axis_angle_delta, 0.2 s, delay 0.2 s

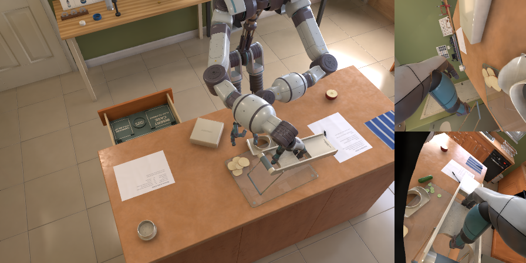R 840 -337 387, -1 -22 -98, 3 98 -22, 101, tips 21 -2 154, 30 119 155, 6 120 155. L 641 -428 320, 84 -38 -38, 41 91 0, 58, tips 21 -5 153, 21 -111 154, 8 -54 93. Base. Camera 1434 -999 1681, -56 23 -79, 43 90 -5

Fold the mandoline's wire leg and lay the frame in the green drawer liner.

right position: -2.0 6.4 4.3; rotation: 0.97 0.04 0.22 9.8; gripper: 8.6; thumb: 0.1 3.2 0.1; index: 0.0 -2.4 0.2; middle: 0.0 -1.2 0.0
left position: 5.6 -2.5 1.4; rotation: 0.04 0.99 -0.16 0.1; gripper: 5.8; thumb: 0.0 0.0 0.0; index: 0.0 0.0 0.0; middle: 0.0 0.0 0.0
base: 0.0 0.0 0.0
